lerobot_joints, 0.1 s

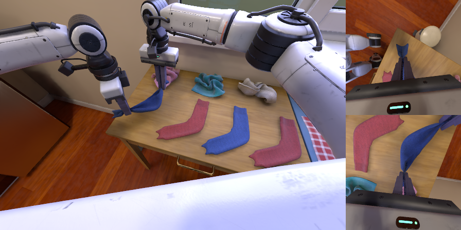R joints 94 4 -93 57 -85 90 -105, 560 -20 907, 0 0 -100, 39 92 0, 6. L joints 95 34 -92 104 94 -90 -8, 440 126 906, 0 0 -100, 97 22 0, 5. Torso joints 317. Base. Head -8 55. Camera 141 -10 1275, 57 -8 -82, -14 -99 0
{"right_j1.pos": 94.2, "right_j2.pos": 4.4, "right_j3.pos": -92.8, "right_j4.pos": 56.7, "right_j5.pos": -85.2, "right_j6.pos": 90.2, "right_j7.pos": -104.9, "right_grip.pos": 4, "left_j1.pos": 95.2, "left_j2.pos": 34.4, "left_j3.pos": -92.0, "left_j4.pos": 104.0, "left_j5.pos": 94.3, "left_j6.pos": -89.8, "left_j7.pos": -7.6, "left_grip.pos": 4, "t1.pos": 316.6, "forward.pos": 0.0, "left.pos": 0.0, "turn_left.pos": 0.0, "pan.pos": -8.0, "tilt.pos": 55.1}

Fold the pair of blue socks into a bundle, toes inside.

{"right_j1.pos": 94.2, "right_j2.pos": 4.5, "right_j3.pos": -92.8, "right_j4.pos": 56.8, "right_j5.pos": -85.2, "right_j6.pos": 90.2, "right_j7.pos": -104.8, "right_grip.pos": 3, "left_j1.pos": 95.1, "left_j2.pos": 34.3, "left_j3.pos": -92.0, "left_j4.pos": 104.0, "left_j5.pos": 94.3, "left_j6.pos": -89.8, "left_j7.pos": -7.6, "left_grip.pos": 0, "t1.pos": 316.6, "forward.pos": 0.0, "left.pos": 0.0, "turn_left.pos": -0.2, "pan.pos": -8.0, "tilt.pos": 55.1}
